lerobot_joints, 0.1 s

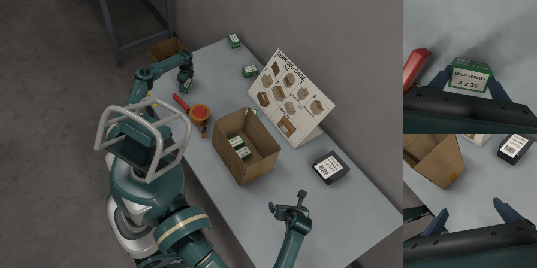R joints 49 74 -42 113 -84 68 -22, 459 -275 226, 33 47 -82, 82 -57 0, 104. L joints 66 58 -80 40 -91 74 110, 481 598 36, -1 1 -100, 78 63 0, 79. Torso joints 381. Base. Camera -63 -479 1443, 28 45 -85, 87 -49 2
{"right_j1.pos": 48.9, "right_j2.pos": 73.7, "right_j3.pos": -42.5, "right_j4.pos": 113.1, "right_j5.pos": -84.3, "right_j6.pos": 68.2, "right_j7.pos": -22.0, "right_grip.pos": 95, "left_j1.pos": 66.1, "left_j2.pos": 58.2, "left_j3.pos": -79.6, "left_j4.pos": 40.0, "left_j5.pos": -90.8, "left_j6.pos": 74.3, "left_j7.pos": 110.0, "left_grip.pos": 72, "t1.pos": 381.3, "forward.pos": 0.0, "left.pos": 0.0, "turn_left.pos": 0.0}

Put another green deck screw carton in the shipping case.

{"right_j1.pos": 48.8, "right_j2.pos": 73.7, "right_j3.pos": -42.5, "right_j4.pos": 113.1, "right_j5.pos": -84.3, "right_j6.pos": 68.1, "right_j7.pos": -22.0, "right_grip.pos": 95, "left_j1.pos": 69.4, "left_j2.pos": 61.1, "left_j3.pos": -79.5, "left_j4.pos": 44.8, "left_j5.pos": -92.1, "left_j6.pos": 77.9, "left_j7.pos": 112.2, "left_grip.pos": 64, "t1.pos": 381.5, "forward.pos": 0.0, "left.pos": 0.0, "turn_left.pos": 0.0}
